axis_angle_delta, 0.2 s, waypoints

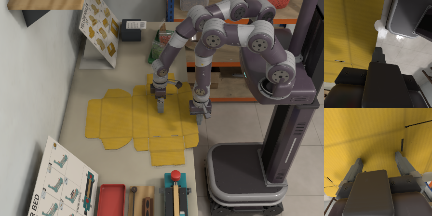R 513 -3 15, 1 0 -100, 2 -100 0, 94. L 337 123 18, -1 0 -100, -100 -5 1, 0. Base. Camera 532 1272 1344, -2 -68 -73, -100 2 0

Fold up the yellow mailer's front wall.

right position: -0.1 -0.1 -0.9; rotation: 0.71 0.04 0.71 0.4; gripper: 9.4
left position: 1.1 0.0 2.0; rotation: -0.36 -0.93 0.10 0.4
base: 0.0 0.0 0.0
